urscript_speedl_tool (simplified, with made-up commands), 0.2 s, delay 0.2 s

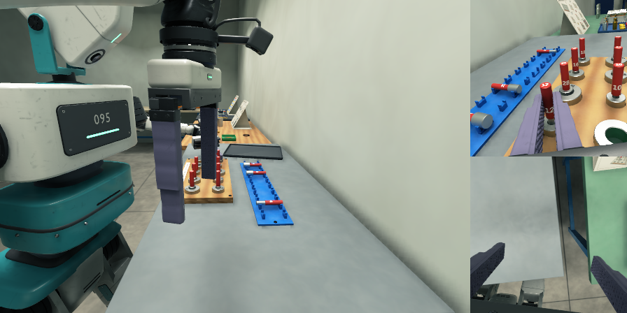R -55 141 311, 0 100 0, -19 0 -98, 128. L -69 297 987, 46 27 -84, -88 0 -48, 14. Base. Camera 367, 1 29 96, 100 -2 0

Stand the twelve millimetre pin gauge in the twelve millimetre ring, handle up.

right: speedl(in_tool([0.000, 0.000, 0.000, 0.00, 0.00, 0.00]), a=5)
right: rq_move(0)
left: speedl(in_tool([-0.015, 0.000, 0.004, 0.00, 0.00, 0.00]), a=5)
left: rq_move(241)
set_base([0.000, 0.000, 0.00])
